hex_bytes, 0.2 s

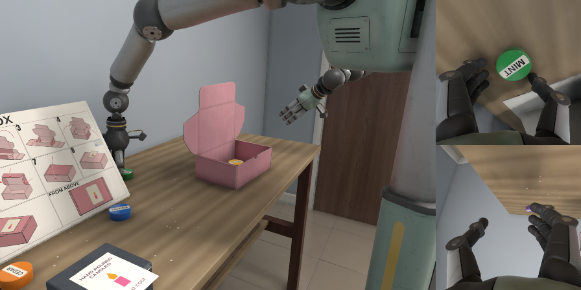R 312 267 1285, -46 67 57, -64 19 -74, 73, tips 0 -46 145, 23 45 147, 0 44 147, -23 44 147. L -323 401 952, -6 100 -3, 43 0 -90, 71, tips 0 45 145, 23 -45 147, 0 -43 147, -23 -44 147. Base. Camera 423, 0 30 95, 100 -2 0

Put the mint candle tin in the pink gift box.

80080080080080080069A8008008008008008008008008008008008008708048108038567FE6E8800800800800800800800800800800800800800800800
